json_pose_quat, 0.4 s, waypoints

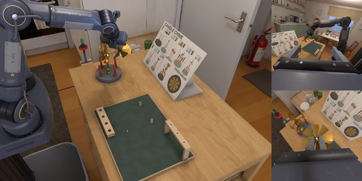R 557 -63 297, 36 45 -82, 78 -62 0, 15. L 282 293 459, 35 -93 -9, -92 -36 12, 110. Base. Camera 245 -930 827, 31 68 -66, 90 -43 -1
{"right": {"position": [0.557, -0.063, 0.297], "rotation": [0.131, -0.858, -0.415, -0.272], "gripper": 0.015}, "left": {"position": [0.282, 0.293, 0.459], "rotation": [0.416, 0.634, -0.382, 0.529], "gripper": 0.110}, "base": [0.000, 0.000, 0.000]}

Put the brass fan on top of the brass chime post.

{"right": {"position": [0.549, -0.010, 0.320], "rotation": [0.161, -0.810, -0.501, -0.259], "gripper": 0.013}}
